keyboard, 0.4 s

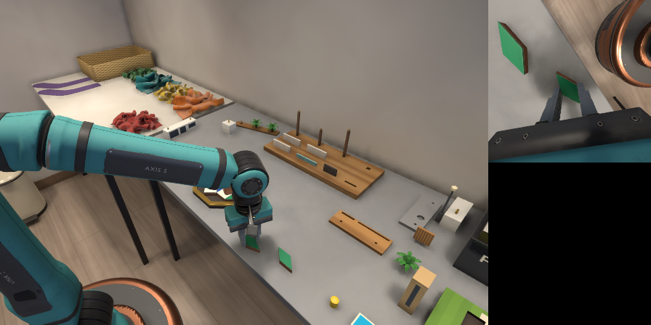R -13 613 488, 0 100 0, -95 0 -32, 29. Base. Camera 637, -3 59 81, 100 5 0

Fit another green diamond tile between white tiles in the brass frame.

> a5 r16 w8 q2 x4
